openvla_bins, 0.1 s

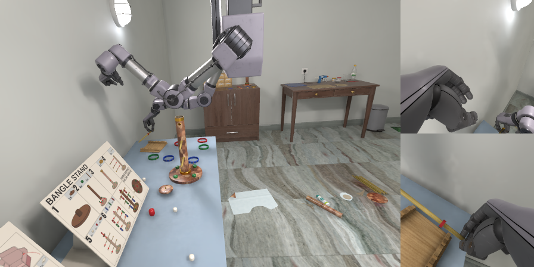R -352 -22 1578, 15 92 35, -97 7 22, 3, tips 15 37 124, 21 55 125, 5 55 125, -12 43 56, -28 40 51. L -426 -266 1154, 28 41 87, 86 31 -41, 23, tips 15 -28 124, 22 -66 125, 5 -66 125, -11 -40 66, -27 -38 60. Base. Camera 1380, -7 -93 -36

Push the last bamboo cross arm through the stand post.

126 111 121 127 126 117 0 128 128 128 128 128 128 128 128 128 128 128 128 128 128 128 128 128 128 128 128 128 62 128 128 128 128 128 128 128 128 128 128 128 128 128 128 128 128 128 128
